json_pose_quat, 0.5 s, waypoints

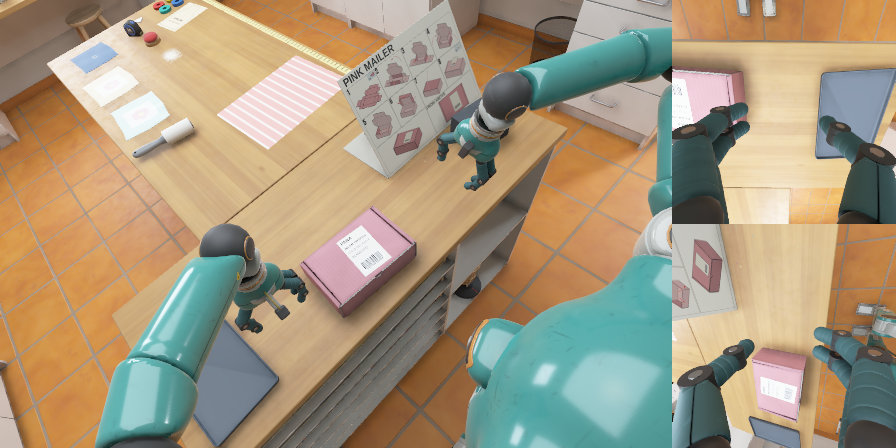R 438 -258 1036, 30 0 -95, -95 -1 -30, 66, tips 0 -42 146, 12 40 146, -12 40 146. L 481 215 1028, 0 0 -100, 4 100 0, 79, tips 0 49 145, 12 -47 146, -12 -47 147. Base. Camera 126 224 1697, 51 -26 -82, -66 -73 -18
{"right": {"position": [0.438, -0.258, 1.036], "rotation": [0.109, -0.704, 0.693, -0.109], "gripper": 0.066, "thumb": [0.000, -0.042, 0.146], "index": [0.012, 0.040, 0.146], "middle": [-0.012, 0.040, 0.146]}, "left": {"position": [0.481, 0.215, 1.028], "rotation": [0.001, 0.018, 1.000, 0.000], "gripper": 0.079, "thumb": [0.000, 0.049, 0.145], "index": [0.012, -0.047, 0.146], "middle": [-0.012, -0.047, 0.147]}, "base": [0.000, 0.000, 0.000]}

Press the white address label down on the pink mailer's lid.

{"done": true}
